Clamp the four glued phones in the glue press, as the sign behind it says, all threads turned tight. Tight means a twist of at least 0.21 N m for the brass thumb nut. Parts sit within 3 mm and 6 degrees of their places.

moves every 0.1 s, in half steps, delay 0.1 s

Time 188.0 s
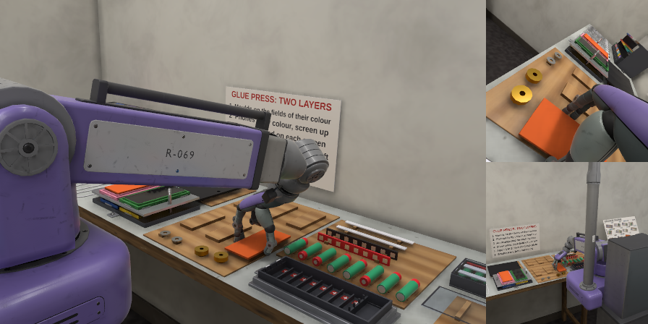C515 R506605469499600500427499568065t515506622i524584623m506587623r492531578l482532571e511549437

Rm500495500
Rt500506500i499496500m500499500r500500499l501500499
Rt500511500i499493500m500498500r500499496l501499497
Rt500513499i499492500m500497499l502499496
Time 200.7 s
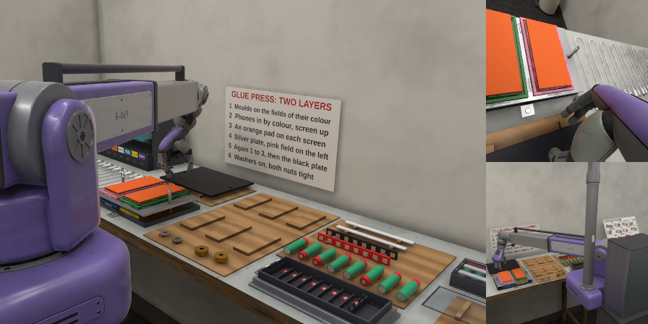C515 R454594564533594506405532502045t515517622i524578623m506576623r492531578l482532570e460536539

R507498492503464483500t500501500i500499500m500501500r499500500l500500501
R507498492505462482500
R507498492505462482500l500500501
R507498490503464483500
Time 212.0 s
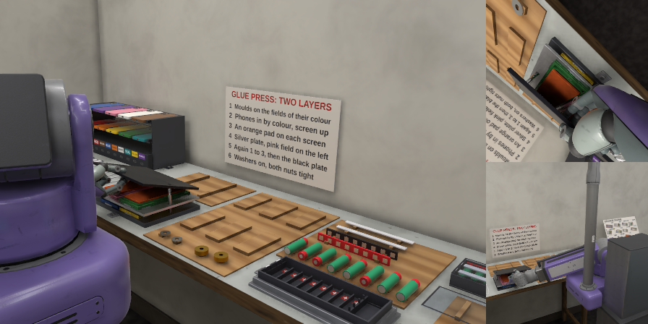C515 R424581518563471572522596519006t518552617i523574623m506573622r492528564l483531556e394560458

hold
hold
R502498499
R503498501
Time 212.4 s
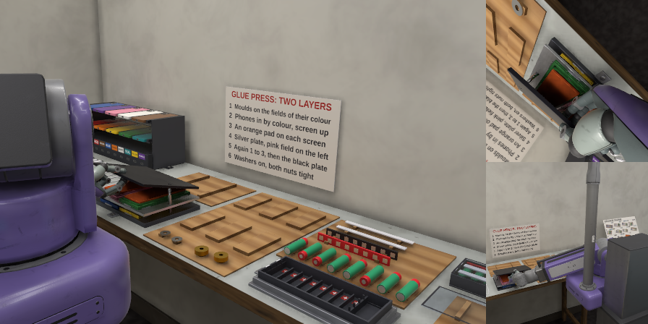C515 R425581518563472572522596518006t518553617i523574623m506573622r492528564l483531556e394560458

hold
hold
hold
R501496497499498498500
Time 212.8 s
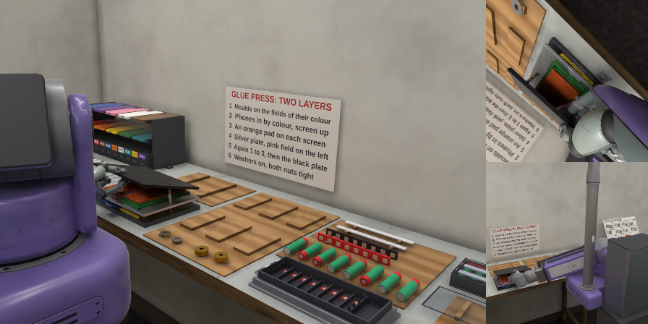C515 R425581519563472572522596518006t518553617i523574623m506573622r492528564l483531556e394560458

R501498497497498499500
R501504497497498499500
R502508499
R504506500492500506500
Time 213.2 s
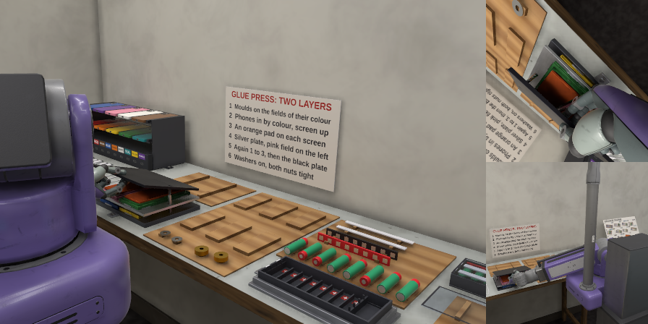C515 R425582519562474574522596516006t518553617i523574623m506573622r492528564l483531556e394560458

R505502502484500514500
R503498501488500512500
hold
hold
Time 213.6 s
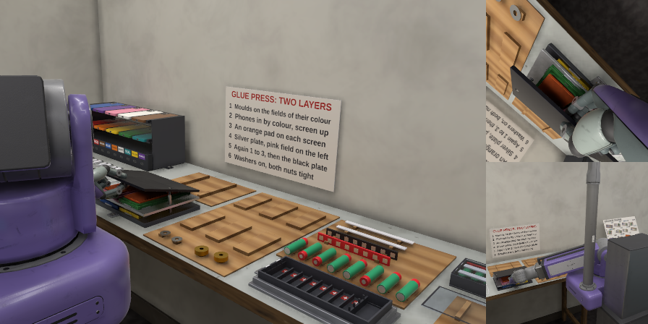C515 R425584519564485575514599508004t518554615i523574623m506573622r492528564l483531556e396557459

R502496499502500499500
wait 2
R505496502493500508500t503521483i499484497m499490497
R506494504482502517500t502516489i499487498m499493499
R507492506477504522500t501512492i499489498m500495499
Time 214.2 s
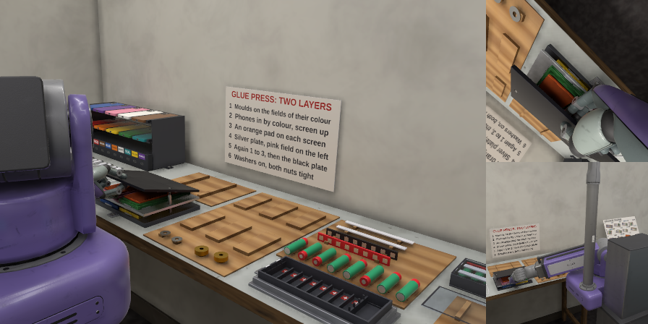C515 R425584519564490576510599504004t518555615i523574623m506573622r492528564l483531556e396555460

R505492506476504524500t501509494
R505496506477504526500t501506496i499490499m500495499
R503498503480504527500t501508495i499489499
R497502497483504525500t501511492i499488498m500492498
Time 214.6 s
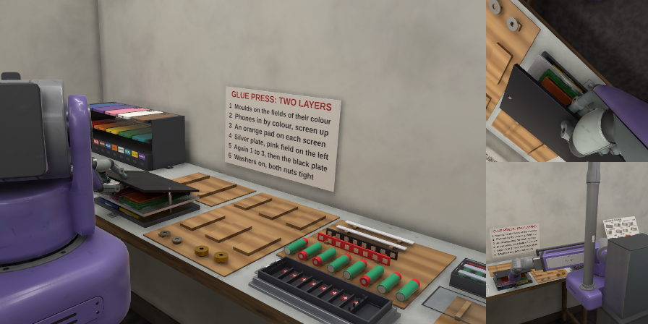C515 R426584520566515574493599487003t518556614i523574623m506573623r492528564l483531556e400546465

R490504489485504520500t501511493
R488508484481502522500t501510494
R488510484478502524500t501509494i500491498m500494498
R489510485479500521500t502509494i500492499m500495499
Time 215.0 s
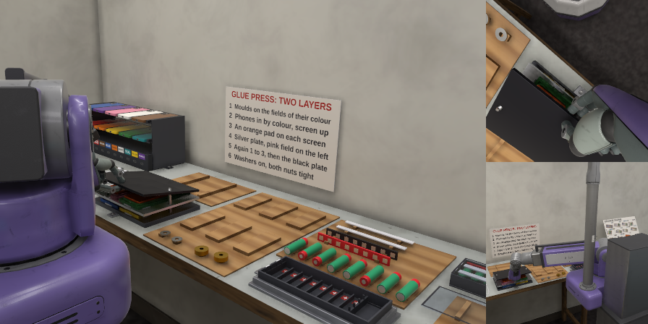C515 R425586518564534569477594475001t517556615i523571623m506572622r492528564l483531556e403541469

R490514487480500518500t501507496i500495500m500498500
R489512485484500514500t500503499i499498500m500499500r500500499
R489506485488500512500t500499500i499500500m500501500r500500499
R480492476486500513500r499500500
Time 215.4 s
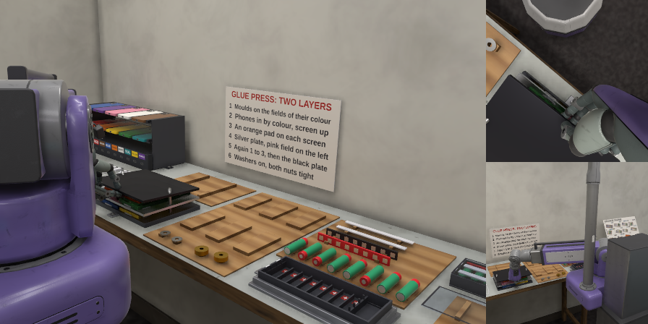C515 R422590516559548564467588464002t517555615i524572623m506572623r492528564l483531556e406538472

R472482469483500515500i500501500m500501500r499500500
R480486476487500510500t499493502i500503500m500503500r500500503l500500502
R493494490t498480505i500507500m500506500r500500505l500500505
R501498497t498471506i500510500m500509500r500502509l500500509
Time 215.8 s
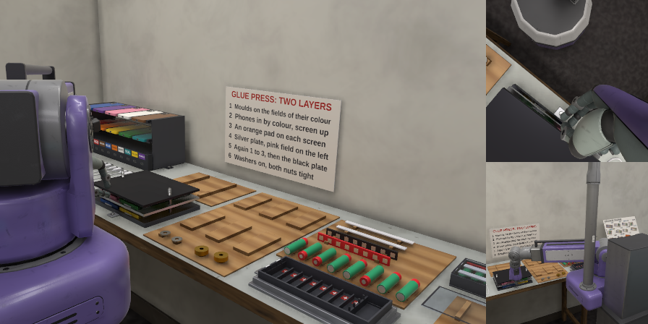C515 R418588511555558560461581457008t517551616i523574623m506574623r492528566l483531557e405534472

Rt499475505
Rt500484502i501503500m500503500r500501504l500501507
Rt500492501m500499500r500501503l500501506
Ri500498500m500498500r500501503l500501505 B496501500
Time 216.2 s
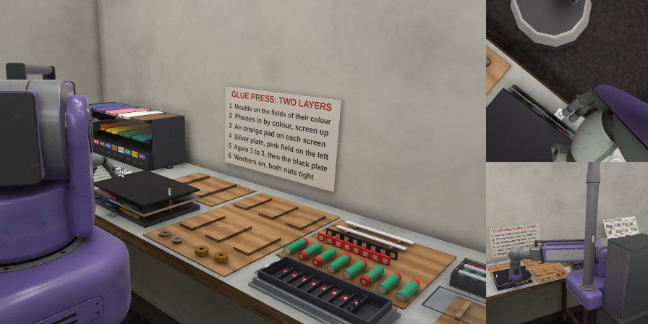C515 R418588511555559560461581457044t515523622i524582623m506582623r492530575l482531566e405534472

Rt500498500i500497500m500497500l500501502 B485505500
Ri500497500m500497500l500501502 B470509500
Rt500499500i500497500m500497500 B458513500
Ri500497500m500497500 B451515501
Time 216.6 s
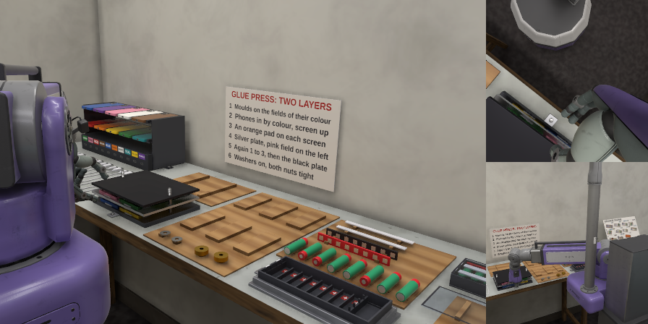C515 R410588507555559559461581457043t515521622i524579623m506578623r491531578l482532570e399534468

Ri500497500 B450515501
Ri500497500 B456513500
Rm500499500 B467510500
B482506500
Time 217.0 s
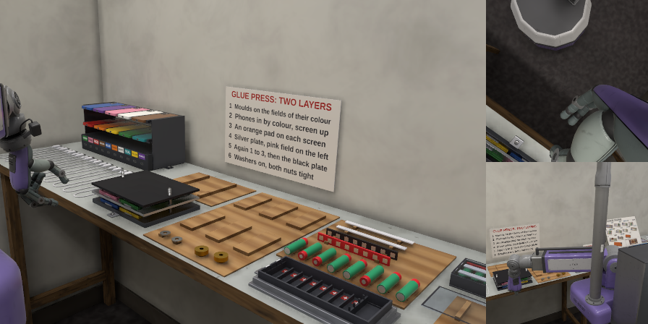C515 R391588495555558560461581457041t515520622i524576623m506576623r491531578l482532570e380534457

hold
hold
hold
hold
